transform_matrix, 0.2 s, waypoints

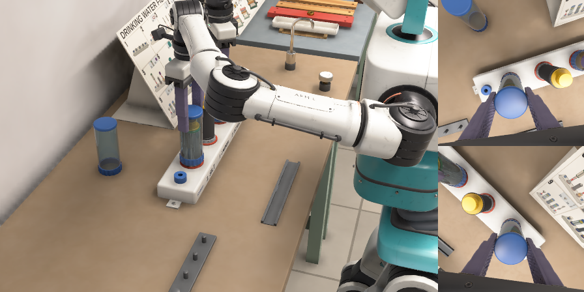R 526 -151 1021, 0 0 -100, 60 -80 0, 56. L 523 59 1021, 0 0 -100, -15 -99 0, 56. Base. Camera 51 1238 1807, 27 -78 -56, -95 -32 0
right matrix: 0.802 0.598 0.001 0.526 0.598 -0.802 0.001 -0.151 0.001 -0.001 -1.000 1.021; gripper: 0.056
left matrix: 0.988 -0.153 -0.003 0.523 -0.153 -0.988 -0.002 0.059 -0.002 0.003 -1.000 1.021; gripper: 0.056
base: 0.000 0.000 0.000

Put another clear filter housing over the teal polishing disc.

right matrix: 0.986 0.168 0.001 0.526 0.168 -0.986 0.001 -0.151 0.001 -0.001 -1.000 1.021; gripper: 0.046
left matrix: 0.806 -0.592 -0.003 0.524 -0.592 -0.806 -0.001 0.061 -0.002 0.003 -1.000 1.020; gripper: 0.046
